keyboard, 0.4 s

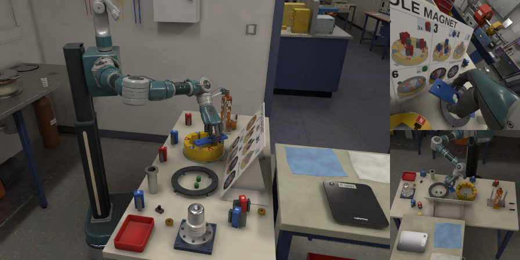R 83 629 1157, -1 100 -2, 40 -1 -92, 35, tips 15 20 124, 24 70 126, 7 70 125, -10 42 56, -22 41 52. Base. Camera 1601, 0 46 89, 100 0 0

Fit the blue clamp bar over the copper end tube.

> d23 r31 w86 q10 x15 thumb 2 -1 0 little -1 2 -2
